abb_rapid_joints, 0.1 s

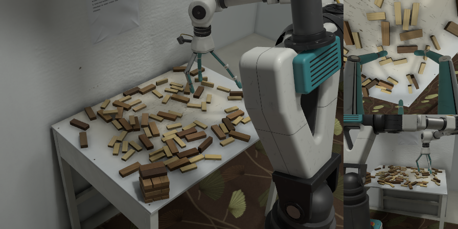R joints 102 61 -102 85 -91 77 -57, 601 -365 55, -7 -2 -100, -16 -99 3, 145, tips 0 -49 200, 43 24 200, -119 69 177. Torso joints 141. Base. Camera -222 681 881, 55 -59 -59, -73 -69 1
MoveAbsJ [102.1,61.3,-101.8,84.5,-90.6,77.4,-57.1], vmax, fine, tool0;
g_MoveTo 145.0;
Set_thumb [0.0,-49.1,199.7];
Set_index [43.2,24.4,199.5];
Set_middle [-119.2,69.3,177.0];
Set_torso [141.3];
Set_base [0.0,0.0,0.0];

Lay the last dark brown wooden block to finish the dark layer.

MoveAbsJ [101.3,61.4,-101.6,81.4,-90.9,76.6,-62.6], vmax, fine, tool0;
g_MoveTo 144.7;
Set_thumb [0.0,-49.0,199.7];
Set_index [42.8,24.4,199.5];
Set_middle [-119.0,69.3,177.1];
Set_base [0.1,0.1,0.0];
